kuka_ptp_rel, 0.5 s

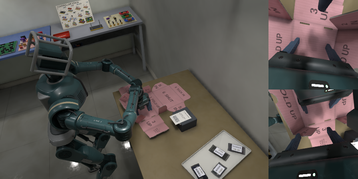R joints 87 39 -94 105 82 -82 -32, 462 -141 97, 10 1 -100, 99 14 10, 90. L joints 71 12 -88 76 82 -61 -24, 498 -68 18, 4 -41 -91, -100 -10 0, 90. Torso joints 366. Base. Camera 274 -1013 1113, 14 73 -67, 95 -29 -12

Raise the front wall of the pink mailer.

R: PTP_REL {A1 0.08, A2 -1.51, A3 0.41, A4 -3.37, A5 0.54, A6 -0.17, A7 -1.93}
R: GRIP(89.6)
L: PTP_REL {A1 0.48, A2 -0.28, A3 0.53, A4 -0.95, A5 0.71, A6 -0.63, A7 -0.85}
L: GRIP(90.4)
